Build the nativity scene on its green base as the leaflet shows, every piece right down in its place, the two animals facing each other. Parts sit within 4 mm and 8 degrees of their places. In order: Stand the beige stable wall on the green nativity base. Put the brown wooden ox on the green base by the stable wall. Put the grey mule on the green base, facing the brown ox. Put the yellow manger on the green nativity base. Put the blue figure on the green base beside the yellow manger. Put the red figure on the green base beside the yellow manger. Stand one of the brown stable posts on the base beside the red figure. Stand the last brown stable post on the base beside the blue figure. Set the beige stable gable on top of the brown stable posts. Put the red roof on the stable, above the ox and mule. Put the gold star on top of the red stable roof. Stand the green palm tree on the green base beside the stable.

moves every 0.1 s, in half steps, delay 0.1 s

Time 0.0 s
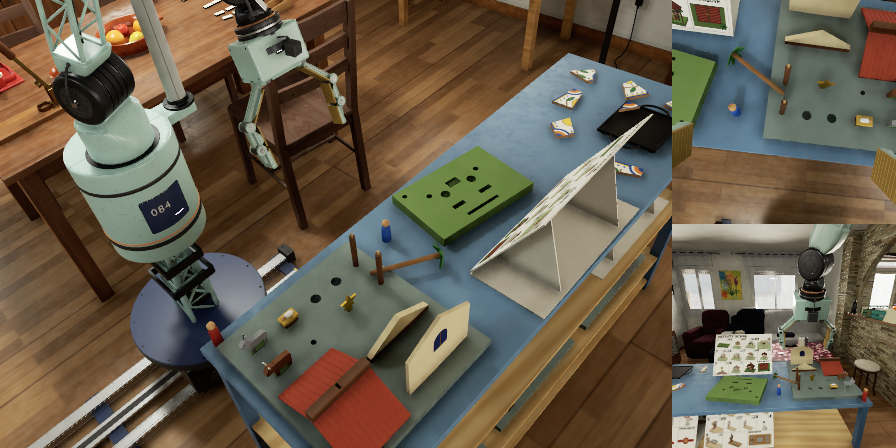C546 R465682485524593473427499432176e371515535

hold
R500498500
R500490500e500488500
R500478500e502476500
R500466500e502464500
R500456500e498458500
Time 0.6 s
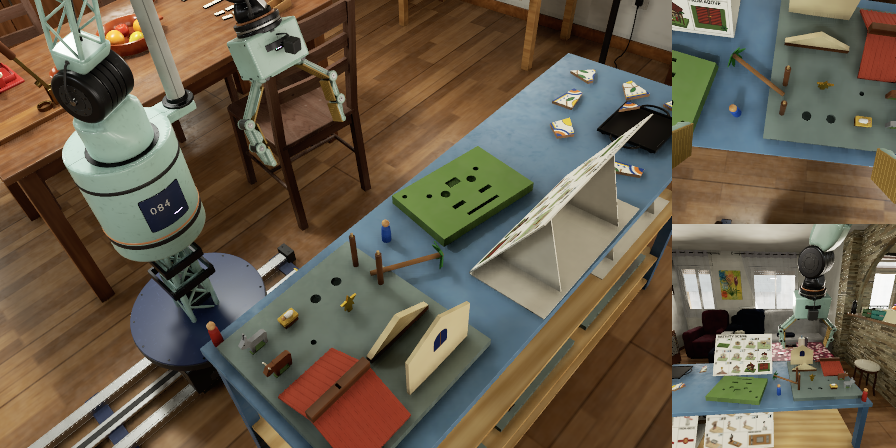C546 R465678485524593473427499432176e371511535

R500446500e494454504
R500444500e492454504
R500452500e496456502
R500458500e500458500
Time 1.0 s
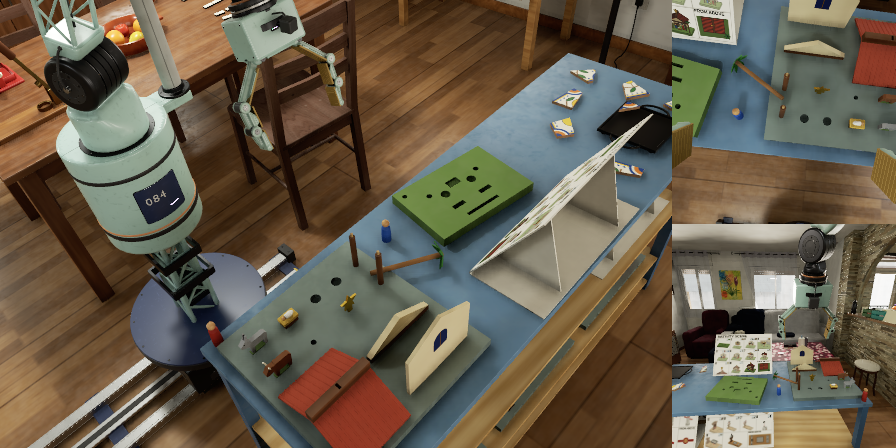C546 R465667485524593473427499432176e369502535

R500462500e504458498
R500458500e502456500
R500456500e500456500
R500454500e498456500
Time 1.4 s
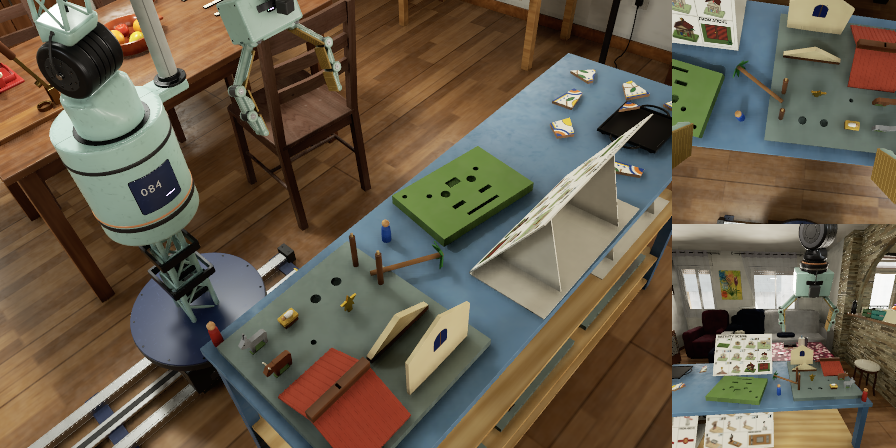C546 R465658485524593473427499432176e370493535

R500458500e500456500
R500458500e502458500
R500458500e500456500
R500456500e500456500
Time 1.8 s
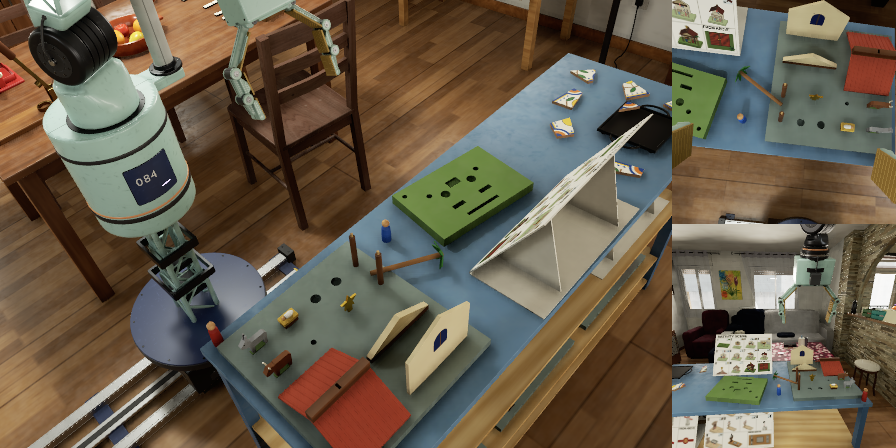C546 R465650485524593473427499432176e370484535

R500458500e502456500
R500458500e502456500
R500456500e500456500
R500456500e500456500
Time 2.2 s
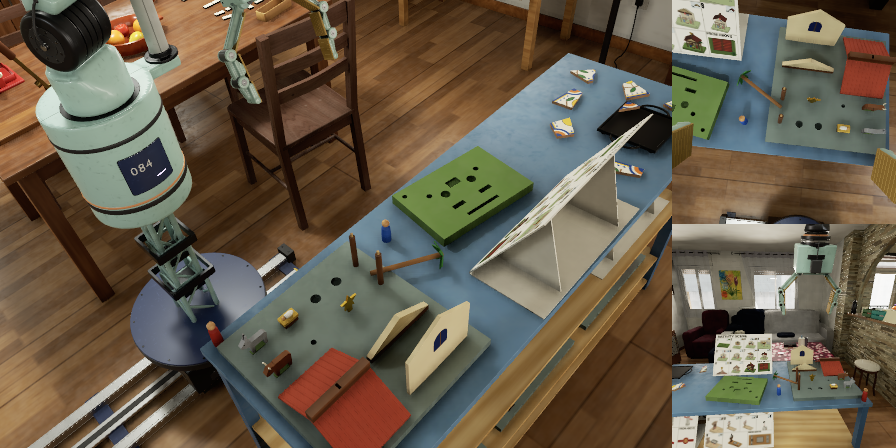C546 R465641485524593473427499432176e370475535

R500458500e502456500
R500464500e506458498
R500474500e510464497
R500484500e508478496
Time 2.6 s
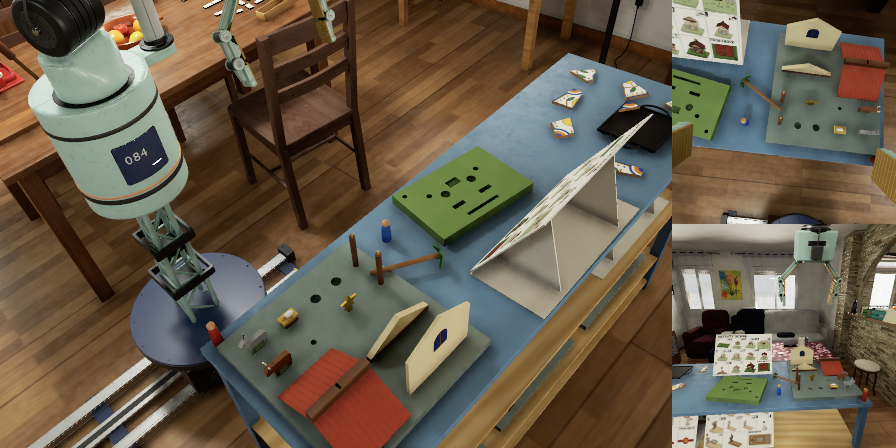C546 R465633485524593473427499432176e371466535

hold
hold
hold
hold
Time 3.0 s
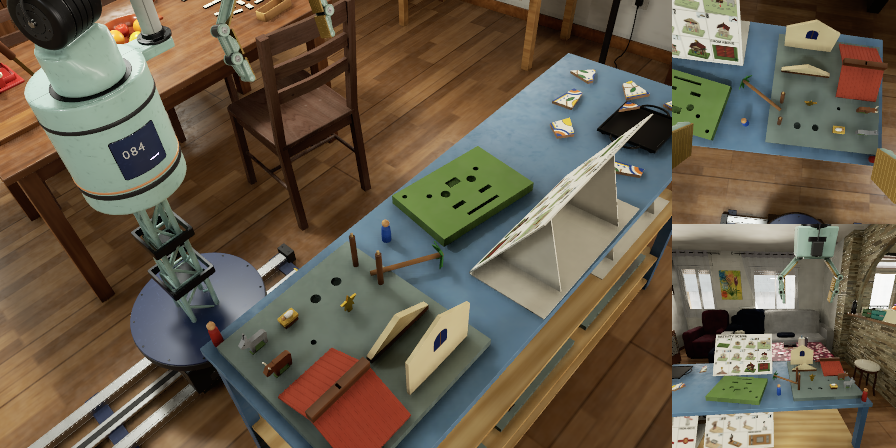C546 R465632485524593473427499432176e371465535

hold
R502500498
R504500496
R508500492500502498500
R513498487498502496500
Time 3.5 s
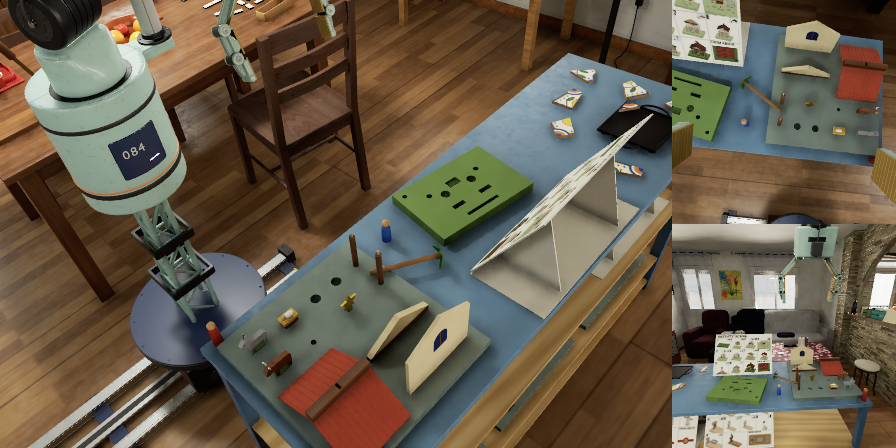C546 R466632484524593473427499432176e372465534

R517496481498502494500
R519496475496502492500
R524496471497502490500
R530496470497502490500
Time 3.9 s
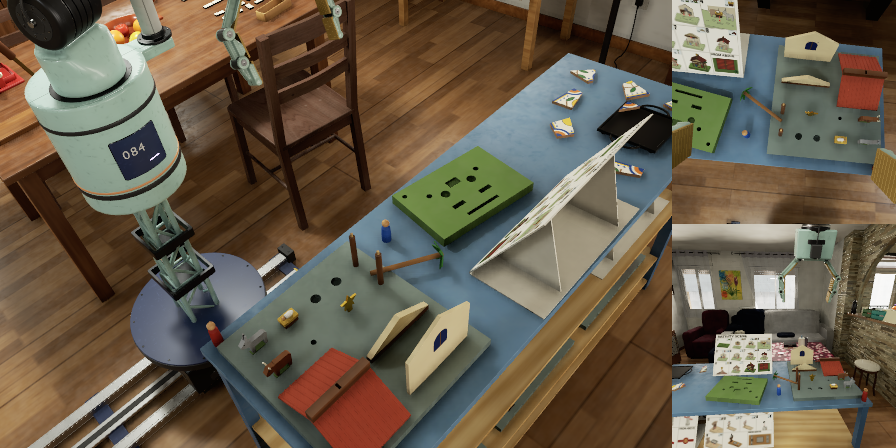C546 R471632479529591471426503433176e373466533

R536494466497504488500
R538492462497504486500
R540492460499504486500
R542492458499502484500
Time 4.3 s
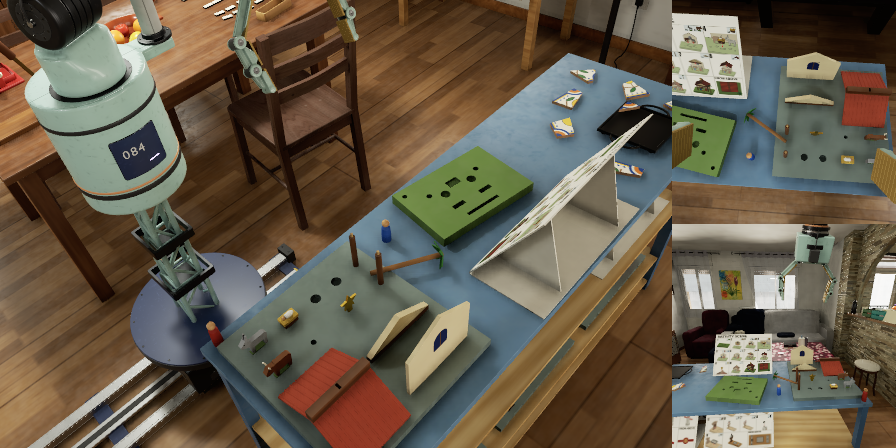C546 R479631471536589470424509435176e377467529

R547492457499502482500
R547490457499502482500
R547488457501502482500
R549490457503502480500
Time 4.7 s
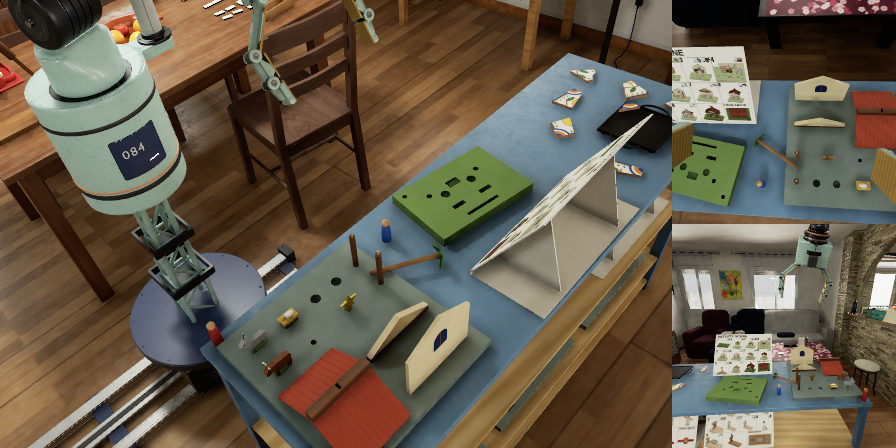C546 R488630463545584471425518437176e381469524

R546490459505502480500
R546490459507500480500
R544490462509498480500
R540494466513498481500
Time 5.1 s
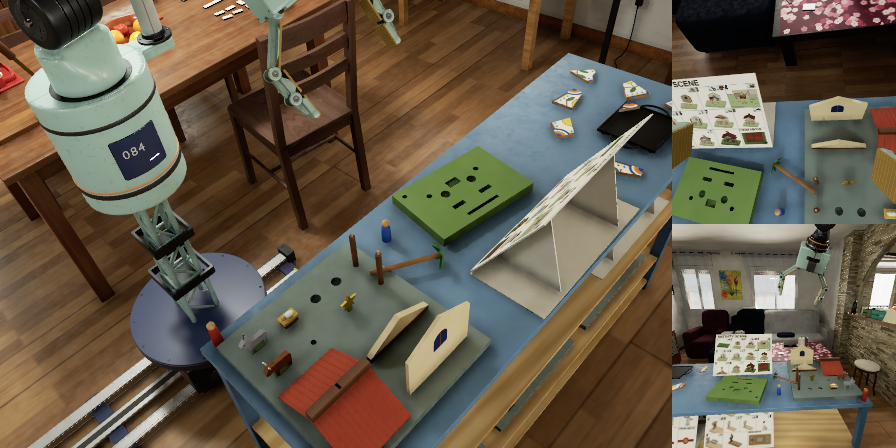C546 R498630456555580475428531438176e386472517

R534498470517498483500
R532502474519498485500
R523508477521498487500
R515510475523500487500
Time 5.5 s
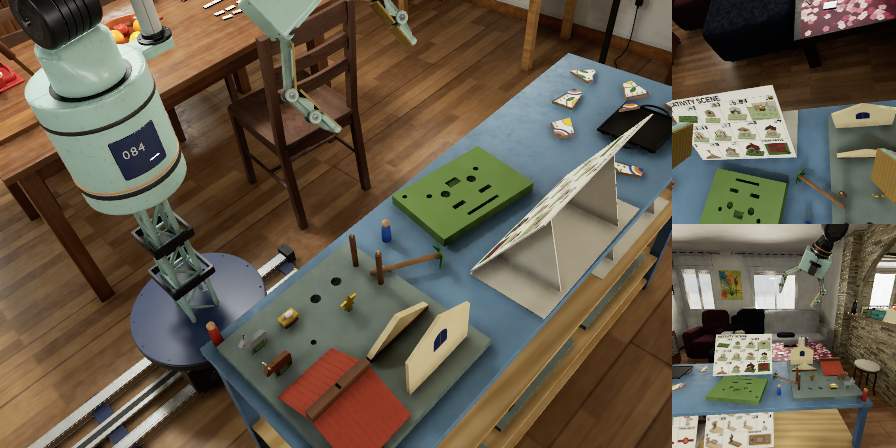C546 R503631450562577487432546443176e389475508

R508514472527502490500
R500516466529504492500
R492516459530508494500
R485516451530512496500
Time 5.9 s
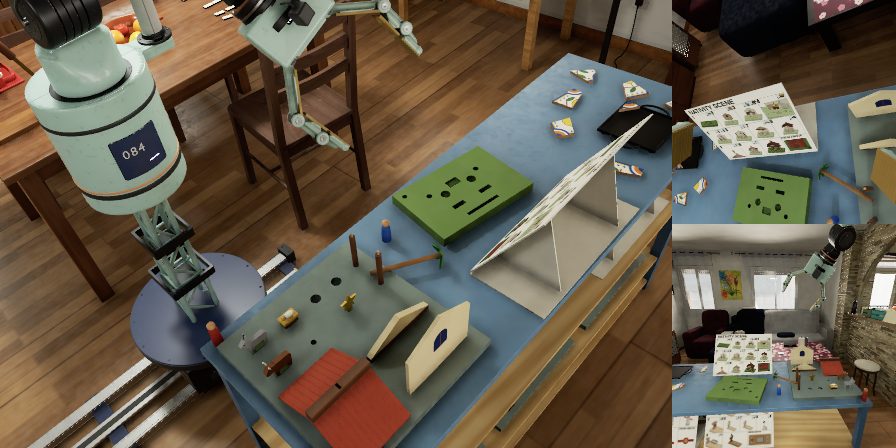C546 R503635443566575499432559457176e392480497

R481514443530516498500
R478516435530520500500
R472514428530522502500
R466514424528524502500
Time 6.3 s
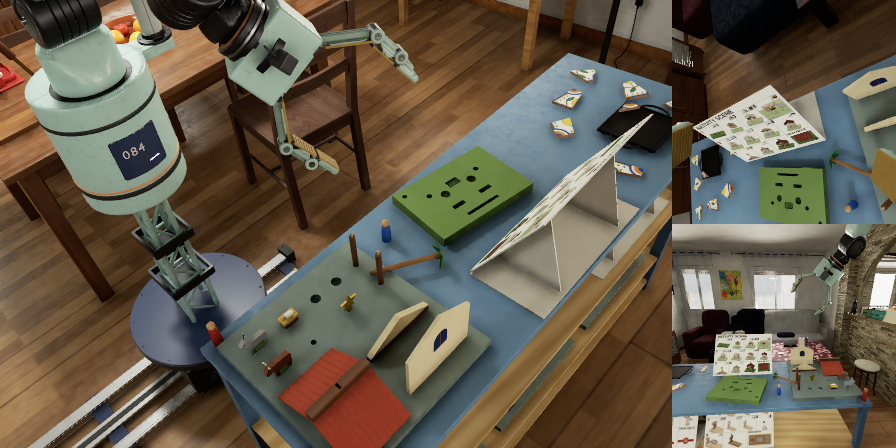C546 R498638429566575506427566482176e391485484

R462514422528526502500
R461514420528528504500
R457514417528528504500
R453516419528528506500
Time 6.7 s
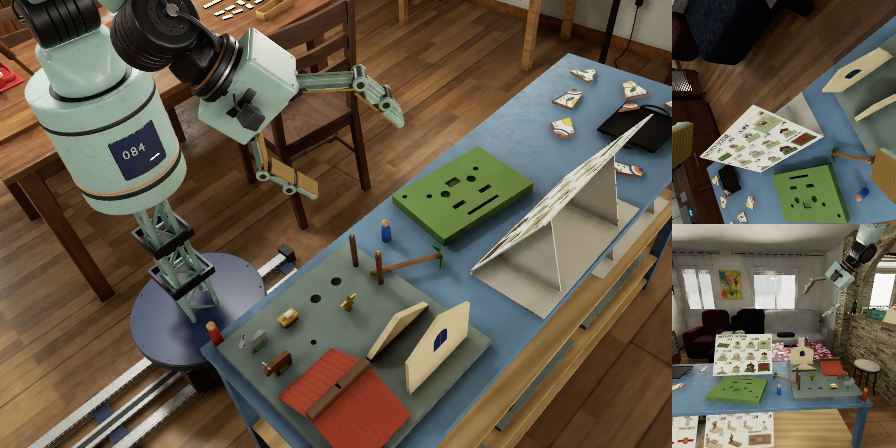C546 R490640415566575509425565507176e389490472

R448516421526528505500
R444518425526528505500
R442518427526528507500
R438518428526526507500
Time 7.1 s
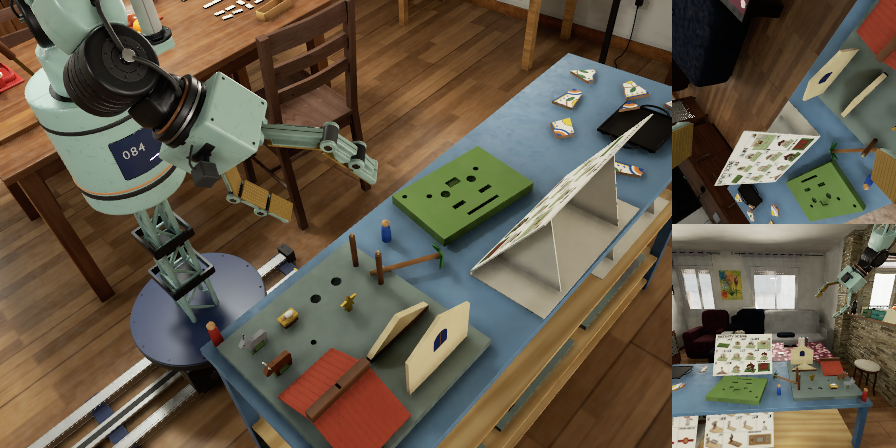C546 R479644399565576511426558534176e384495461

R438520432524526507500
R434520436524526507500
R433520438524526509500
R433520442522526509500
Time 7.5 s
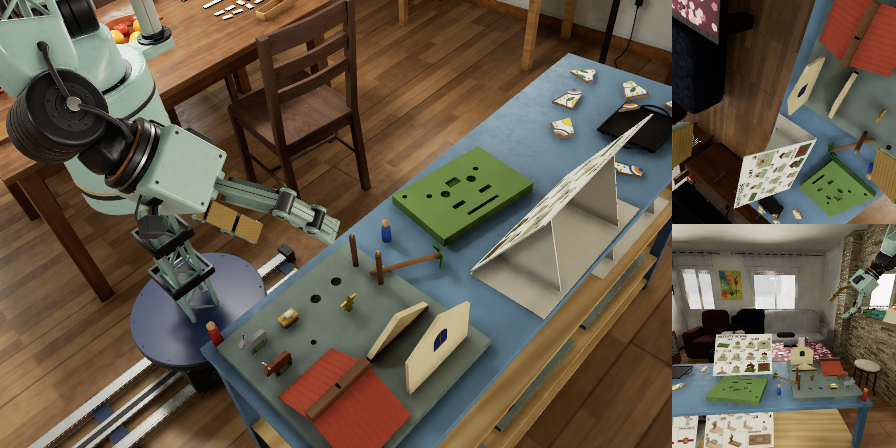C546 R465648385563577513432546558176e378500451

R431520446522524509500
R431518450520522509500
R433518450519522511500
R434518456519522511500
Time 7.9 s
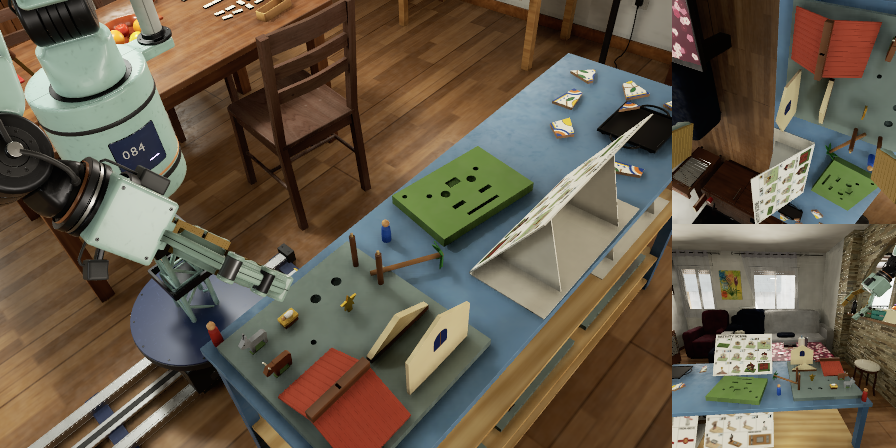C546 R449652374560579516442529576176e372505443

R436518460518520509500
R438516462516520509500
R442516469516518509500
R446516471514518509500
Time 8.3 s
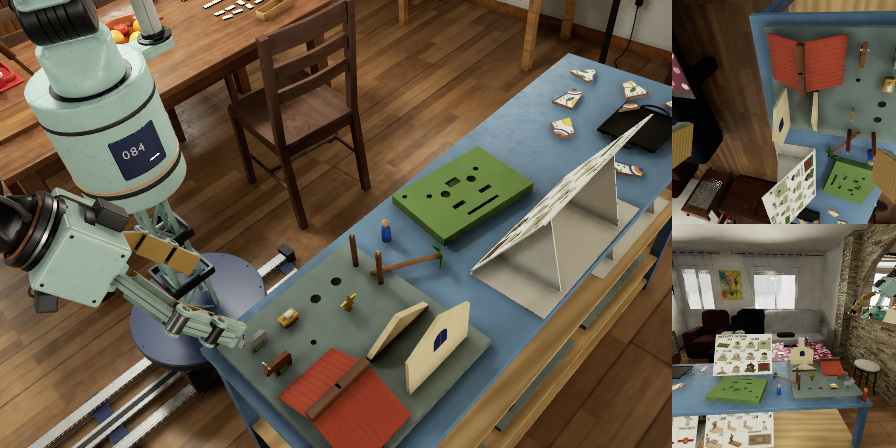C546 R438655367558580517451517585176e366508437

R449514473512516509500
R451512477512514509500
R455510479510512507500
R461512482510510507500
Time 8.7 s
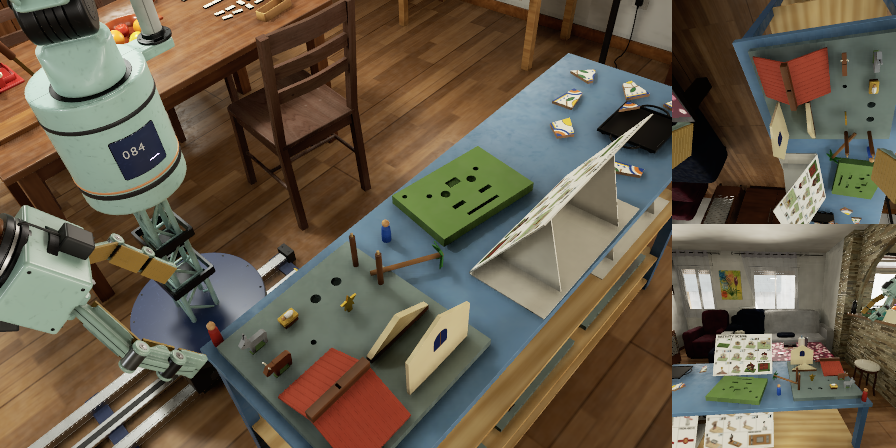C546 R428657362556581518460507591176e361511433

R467508486508510506500
R473506488506508504500
R478504491504506504500
R482504493504504504500
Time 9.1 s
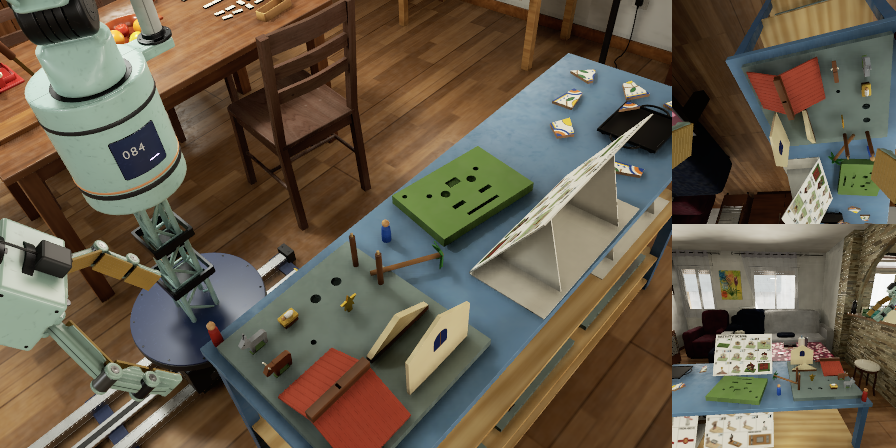C546 R422659359555581519465502594176e358513431

R490504495502504502500
R494502498
hold
hold
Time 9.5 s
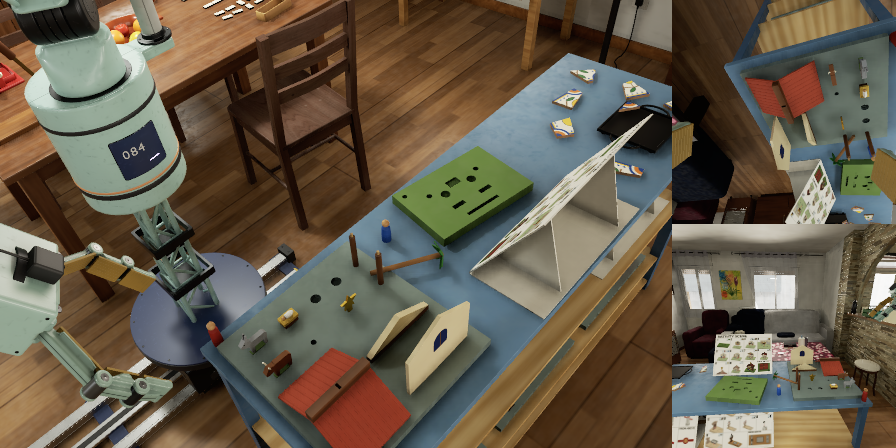C546 R420659359555582519467500594176e357513431

hold
R518508505500498500460
R539516512500496500460
R571532522500494502460
R592540531500490502460
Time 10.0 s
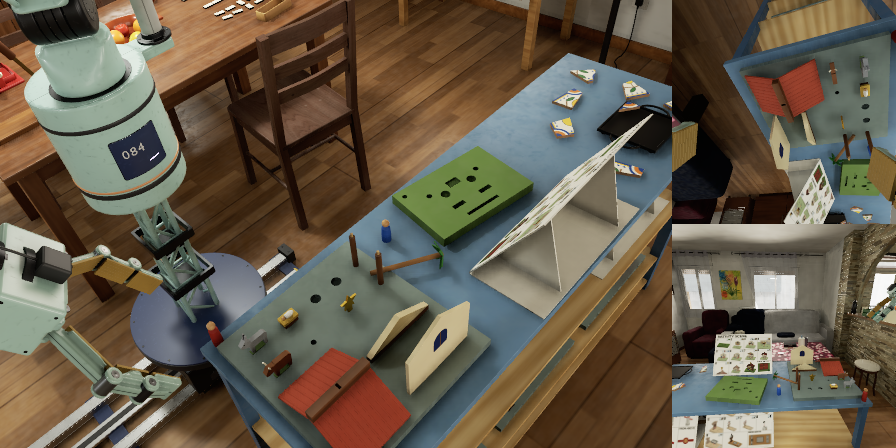C546 R426661360554582520465500594156e362515430

R608548536500488500460
R616550539500486500460
R618550541500484498460
R620550539500484498460
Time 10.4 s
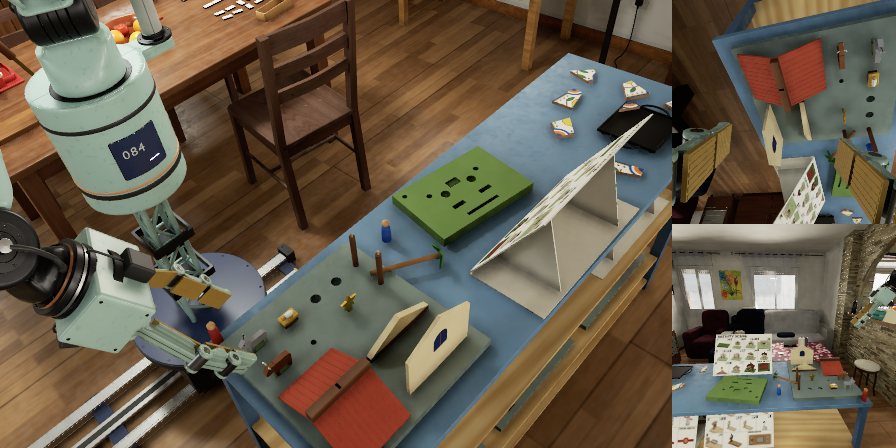C546 R451672369550582526455499589091e379523428

R618552539500482498460
R620550539498482498460
R620552541498482498468
R618552541498484498500
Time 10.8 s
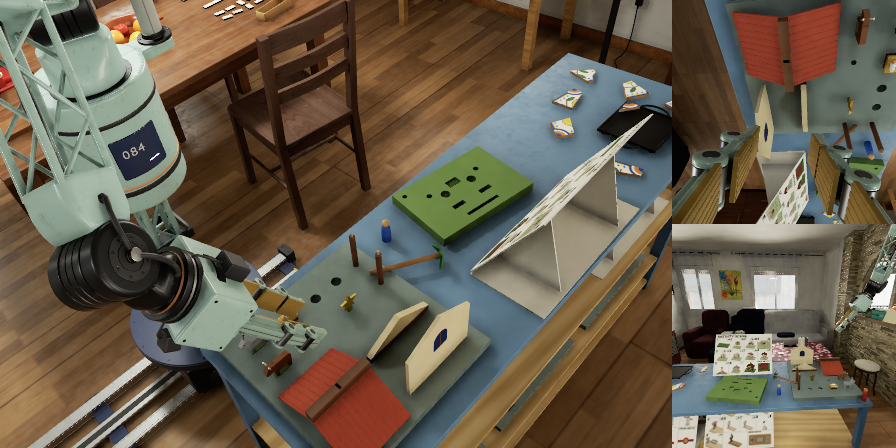C546 R472682376546582533444498583041e397534427

R618552539500484496500
R618550539500484496500
R614550539498486496500
R610550538498490496500
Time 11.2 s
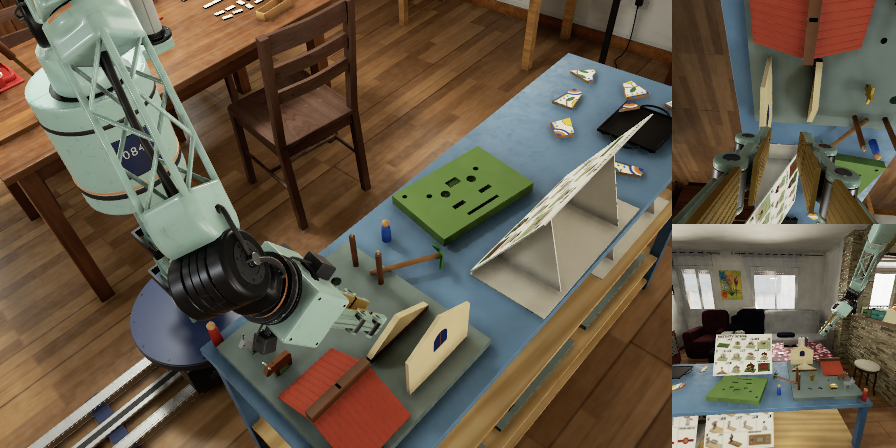C546 R499694385541582540433498574030e415549428

R592548533498494496500
R573544526498496496500
R547538521
R523528515
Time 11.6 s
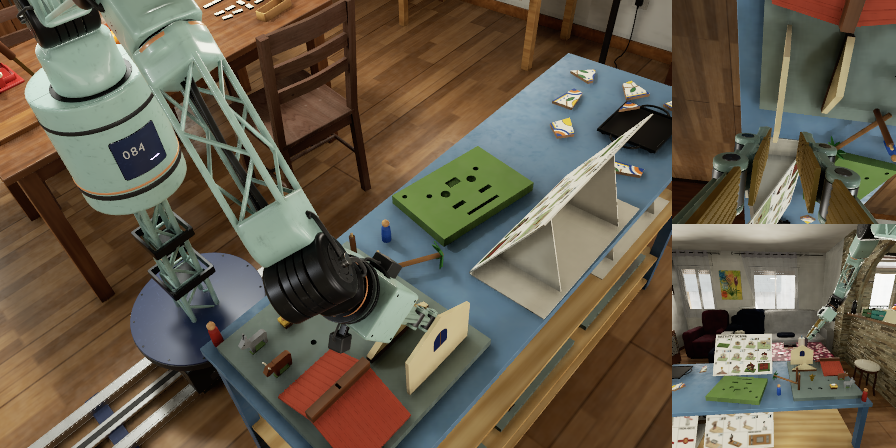C546 R514702391539582541429498571030e426560430

R508514506
hold
hold
hold
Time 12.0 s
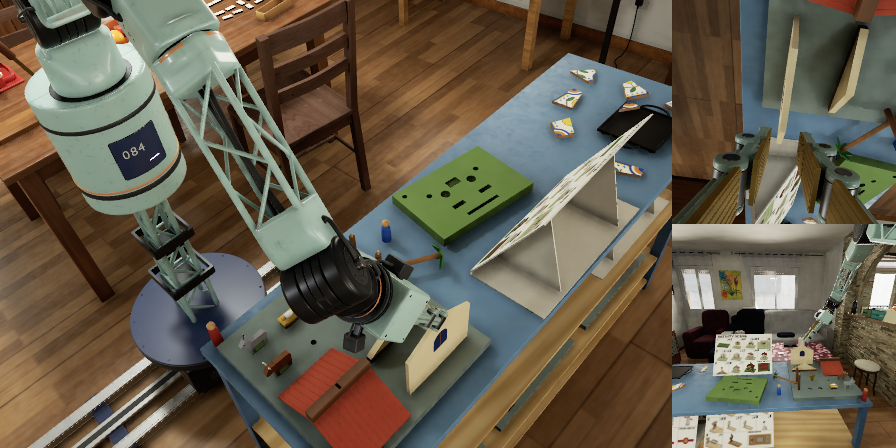C546 R516705392540582541430499571030e426560430

R508516506
R515534513
R523546519500502500500
R523546519
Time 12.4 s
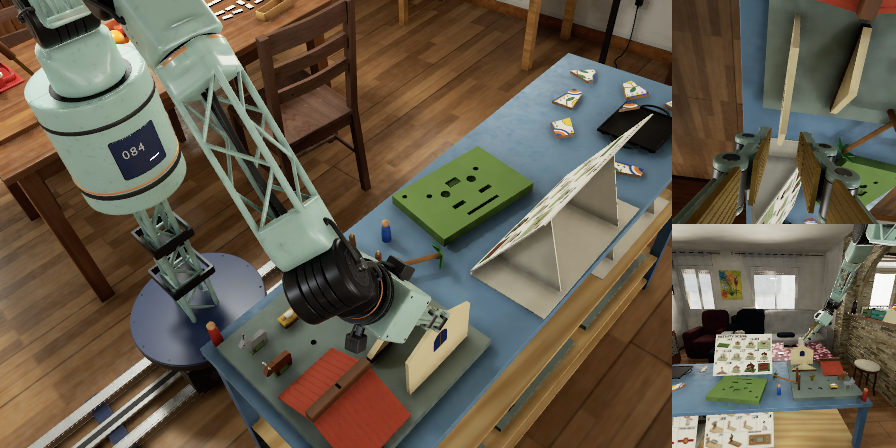C546 R518709394540582541430499571030e429564430

R517536517498502498500
R513526513
R506512508
hold
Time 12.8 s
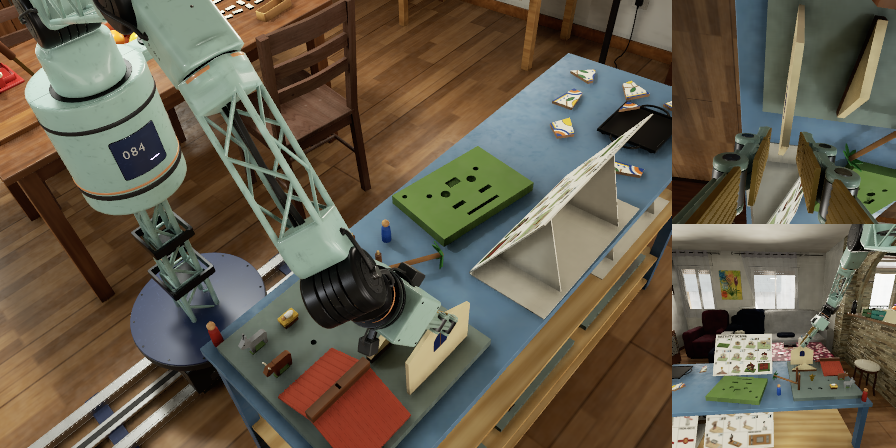C546 R522716397541582540431500572030e432567431

hold
hold
R500500500500500500470
hold
hold
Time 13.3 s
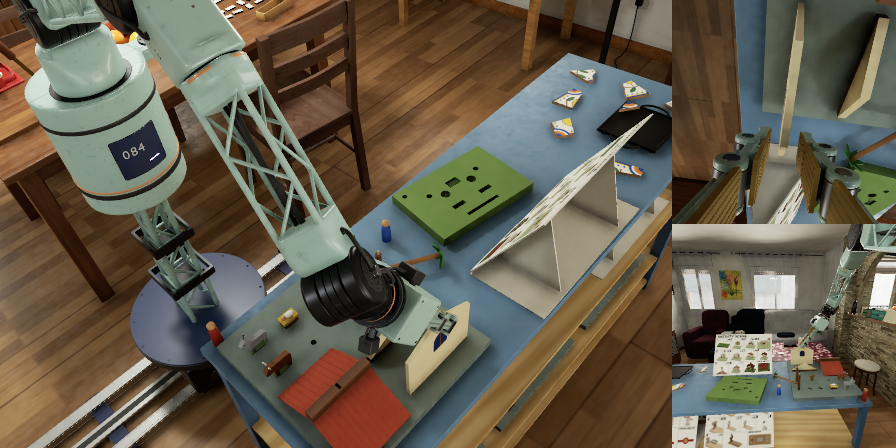C546 R522716397542582540431500572030e432566431

hold
hold
hold
R500498500
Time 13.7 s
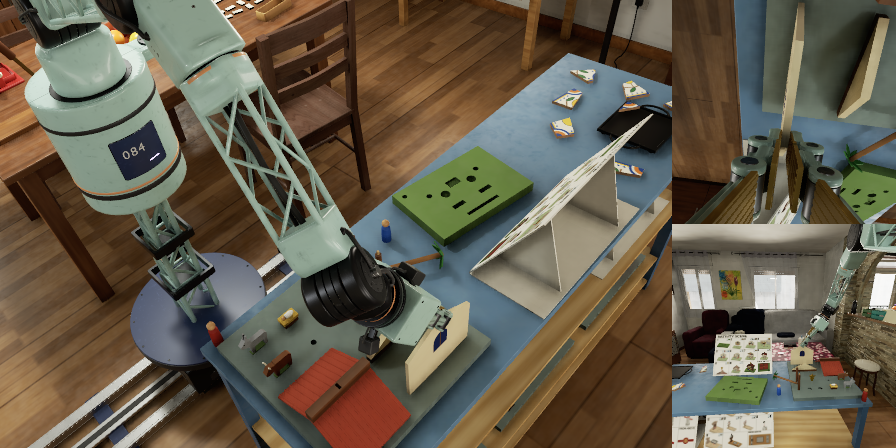C546 R522716397542582540431500572007e432566431

R500486500
R500472500
R500456498
R500450498
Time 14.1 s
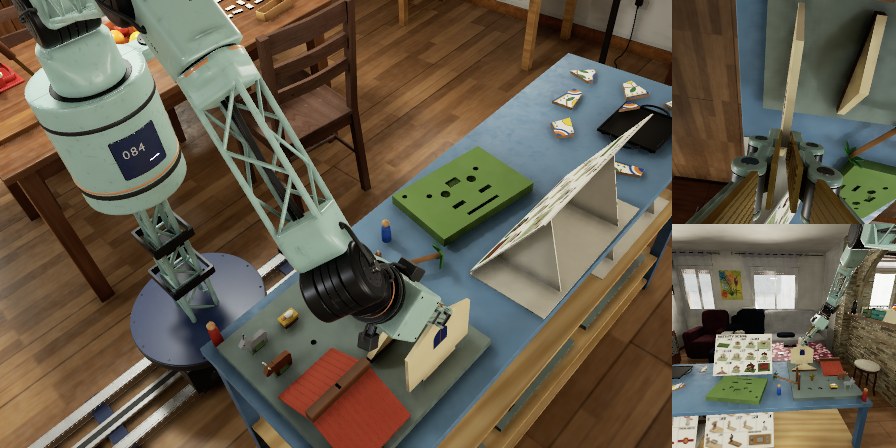C546 R522711397542582539431501572007e431563432

R500454500
R500466502
R500482500
hold
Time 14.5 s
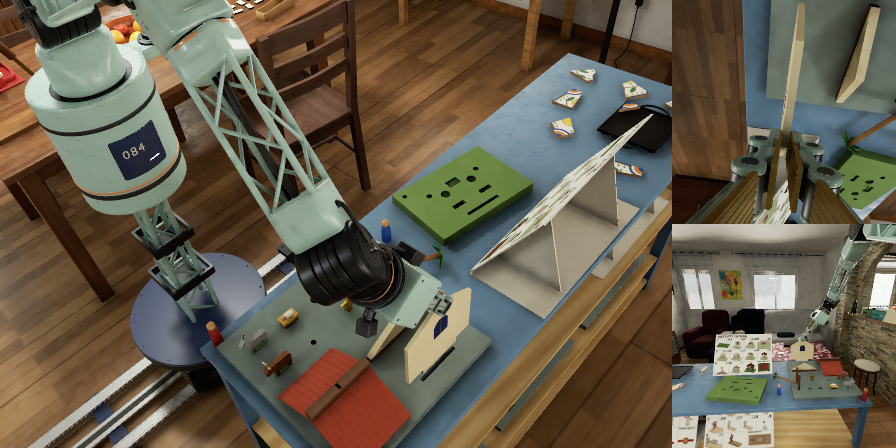C546 R522704397541582539431500572007e430558433

hold
hold
R505486514500498500500
R514472535500496500500
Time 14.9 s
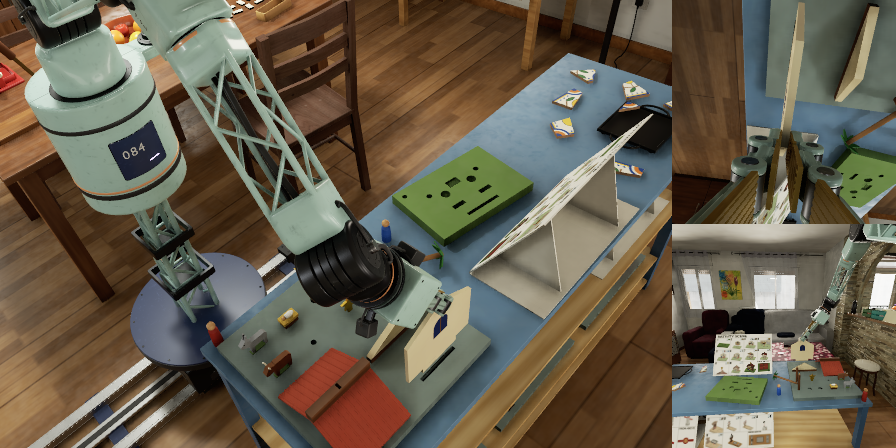C546 R522703399542581540430500572007e430558433

R528466574500492502500
R540470606502488504500
R549474627504486504500
R550474635504488502500
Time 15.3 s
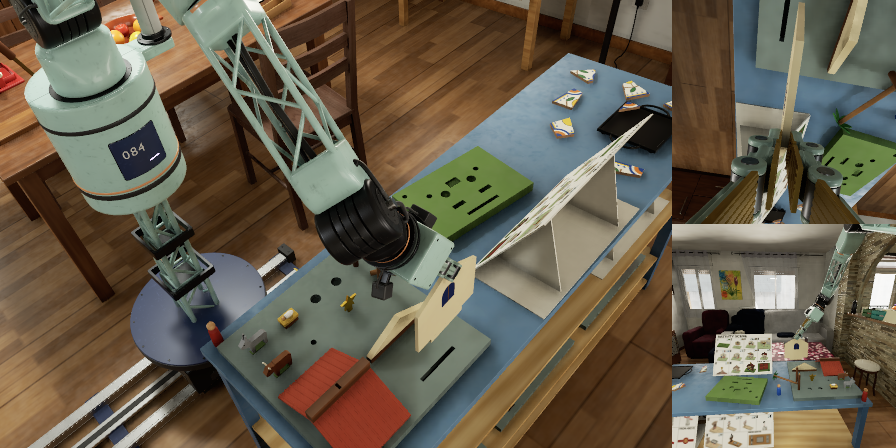C546 R531697421537582543425499566007e436549444

R550478635506496498500
R550482637506504496500
R552488637506512496500
R552492637506516496500
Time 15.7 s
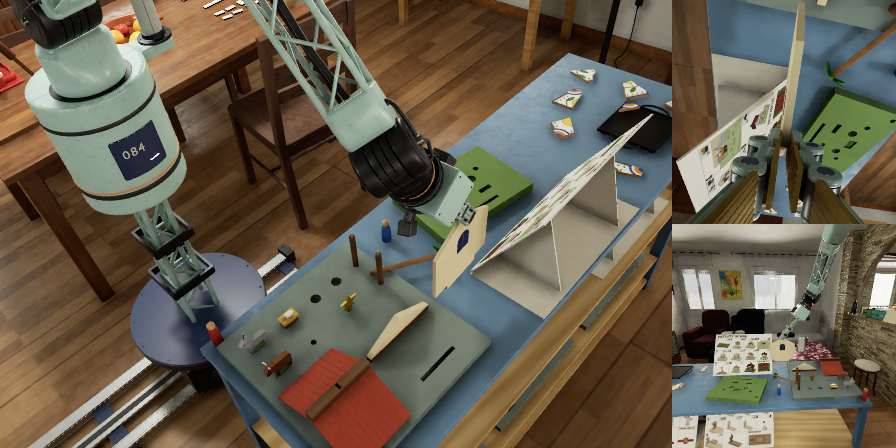C546 R540694445540580544428499569007e443540460

R552500635504518498500
R550508635502520500500
R552514637500518500500
R550518635498516502500
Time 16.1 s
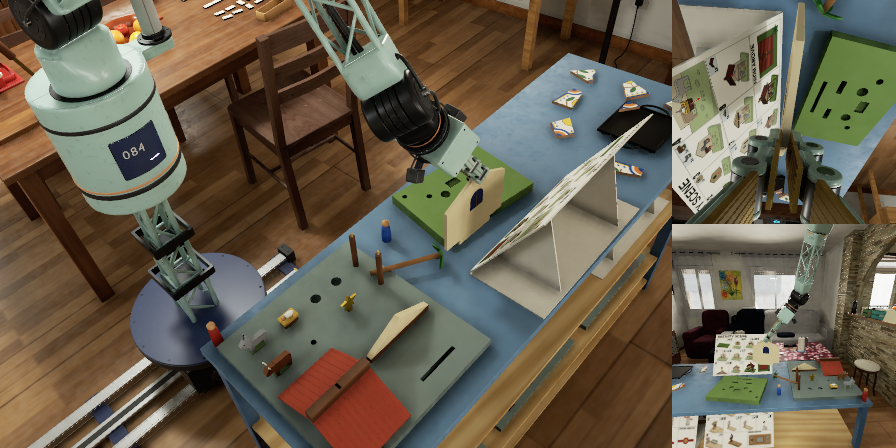C546 R551695474547579538438499578007e451533478

R549522631498514504500
R547526623498510504500
R540532604498504502500
R530540578498502502500
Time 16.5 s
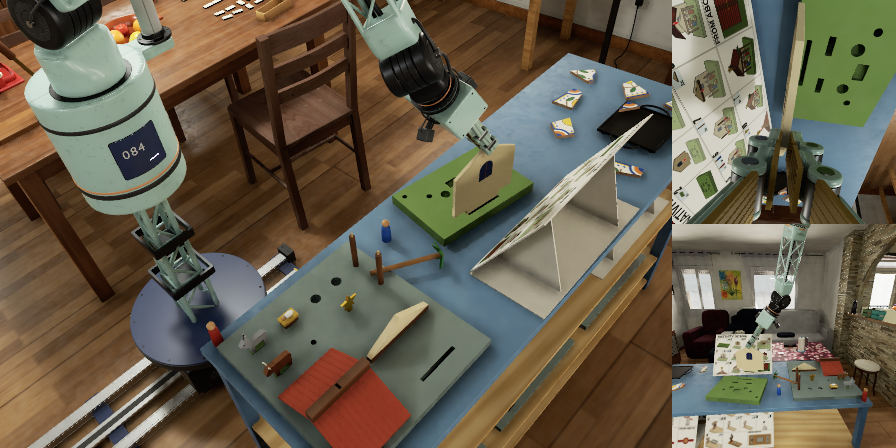C546 R561701499548582532444500583007e460533496

R516540543500500500500
R505536516
R500522500
hold
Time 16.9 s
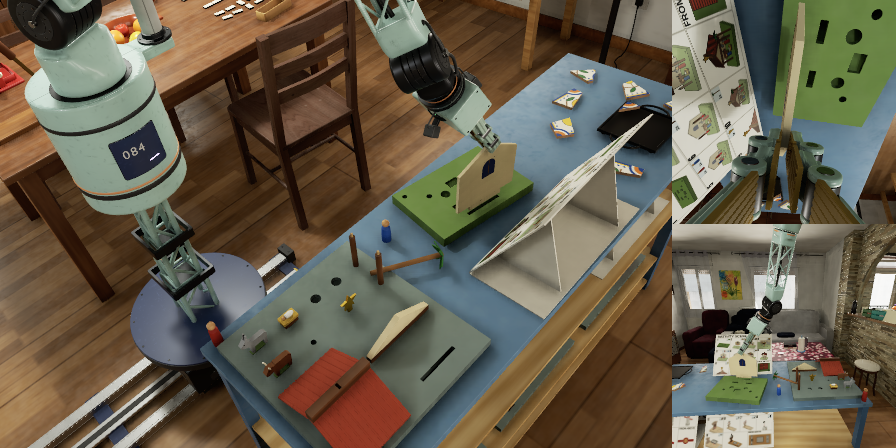C546 R563708504548582533444500583007e464538499

hold
hold
R500506500
R498510500
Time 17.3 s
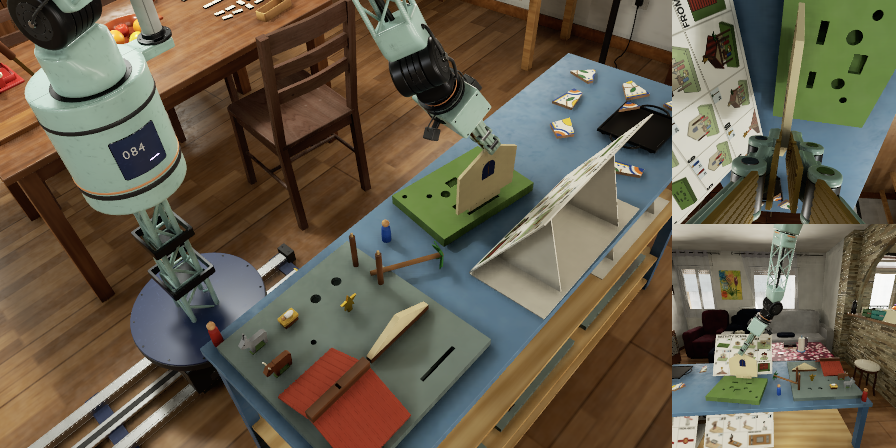C546 R563708504548582532444500583007e465538499

R498512500
R500508500
R500508500
R500508500
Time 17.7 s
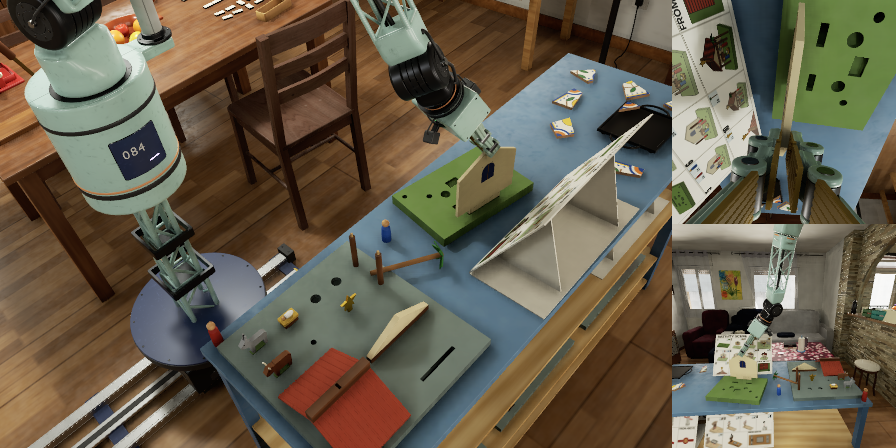C546 R563710504548582532444500583007e465540499

hold
R500500500
hold
hold
R500506500
